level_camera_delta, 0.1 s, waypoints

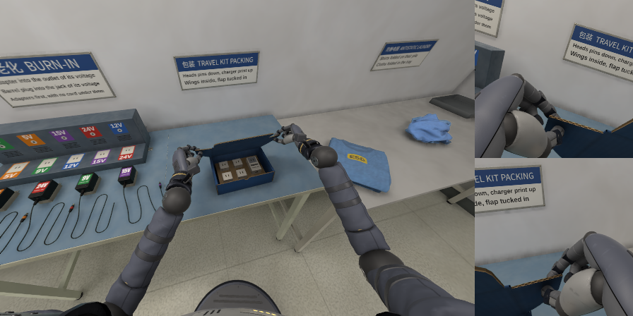R 164 413 524, -62 60 50, 30 -40 87, 0, tips 15 36 123, 16 57 124, 6 44 73, -10 40 65, -21 39 59. L -147 414 435, 43 40 81, 71 40 -58, 0, tips 14 -39 122, 17 -54 122, 7 -43 71, -10 -40 63, -21 -39 57. Head 1 46. Camera 587, 0 72 70, 100 0 0

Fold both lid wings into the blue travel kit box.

R497493512486518505500t503521492i504480492m500500497r500500497l500500497 L496493512490481489500t504490497i502509497m500500497r500500497l500500497 E499500
